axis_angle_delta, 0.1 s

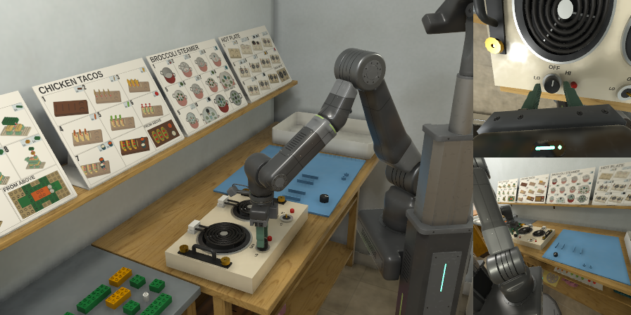R -87 489 98, 0 -1 -100, 96 -29 0, 45. Base. Camera -1192 588 830, 92 -3 -39, -4 -100 -3

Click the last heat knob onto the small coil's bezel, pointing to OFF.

position: 1.5 -1.1 2.0; rotation: -0.03 0.39 -0.92 0.5
